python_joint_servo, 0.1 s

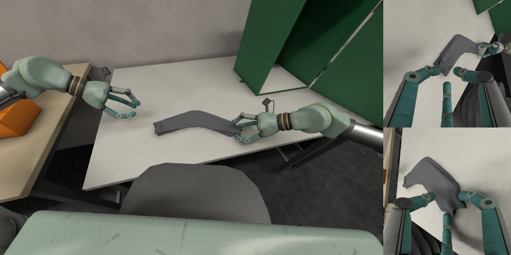R joints 68 70 -79 126 -98 44 -31, 440 -176 846, 30 70 -64, -25 -59 -76, 53, tips 0 -34 147, 30 17 147, -30 17 146. L joints 75 75 -66 115 -81 70 -58, 447 242 939, 22 -71 -67, 19 -64 74, 30, tips 0 23 146, 20 -11 147, -20 -12 146. Torso joints 247. Base. Head 3 52. Camera 99 4 1276, 61 3 -79, 5 -100 0
right.servo_j([1.192, 1.230, -1.378, 2.193, -1.712, 0.772, -0.543])
right.gripper.move(0.053)
right.move_thumb(0.000, -0.034, 0.147)
right.move_index(0.030, 0.017, 0.147)
right.move_middle(-0.030, 0.017, 0.146)
left.servo_j([1.302, 1.304, -1.155, 2.013, -1.419, 1.228, -1.014])
left.gripper.move(0.030)
left.move_thumb(0.000, 0.023, 0.146)
left.move_index(0.020, -0.011, 0.147)
left.move_middle(-0.020, -0.012, 0.146)
torso.move(0.247)
base.move(0.000, 0.000, 0.000)
head.move(0.051, 0.908)

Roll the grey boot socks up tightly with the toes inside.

right.servo_j([1.189, 1.232, -1.379, 2.191, -1.709, 0.768, -0.548])
right.gripper.move(0.044)
right.move_thumb(0.000, -0.029, 0.147)
right.move_index(0.025, 0.015, 0.147)
right.move_middle(-0.026, 0.015, 0.146)
left.gripper.move(0.031)
left.move_index(0.020, -0.012, 0.146)
